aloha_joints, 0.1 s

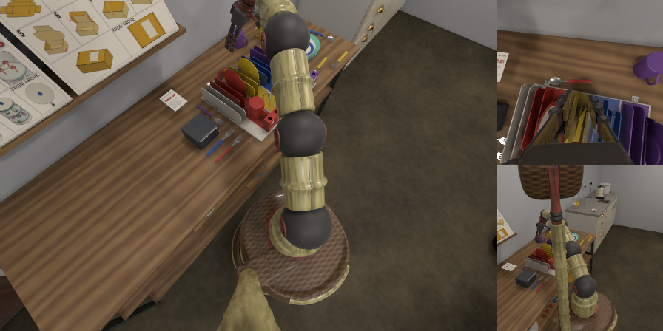R joints 17 54 5 46 21 68 -60, 871 -158 192, 24 28 -93, 60 -80 -8, 28. Torso joints 130. Base. Camera 32 164 838, 36 -18 -92, -43 -90 0
[0.297, 0.936, 0.083, 0.802, 0.374, 1.182, -1.046, 0.21, 0.130, 0.000, 0.000, 0.000]

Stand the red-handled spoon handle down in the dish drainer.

[0.255, 0.906, 0.110, 0.855, 0.362, 1.089, -0.835, 0.21, 0.130, 0.000, 0.000, 0.000]
